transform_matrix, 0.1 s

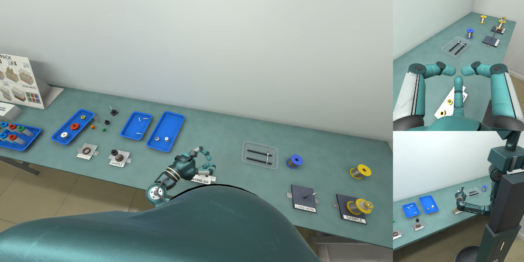R 364 58 185, 60 -69 -40, -79 -42 -45, 13, tips 0 -15 137, 13 7 137, -13 7 136. Base. Camera 96 24 817, 52 19 -84, 34 -94 0
matrix: -0.145 -0.790 0.596 0.364 -0.586 -0.417 -0.695 0.058 0.797 -0.450 -0.403 0.185; gripper: 0.013; thumb: 0.000 -0.015 0.137; index: 0.013 0.007 0.137; middle: -0.013 0.007 0.136
base: 0.000 0.000 0.000

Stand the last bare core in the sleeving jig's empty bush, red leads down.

matrix: -0.225 -0.787 0.574 0.385 -0.678 -0.296 -0.672 0.038 0.699 -0.541 -0.467 0.188; thumb: 0.000 -0.014 0.136; middle: -0.013 0.008 0.137
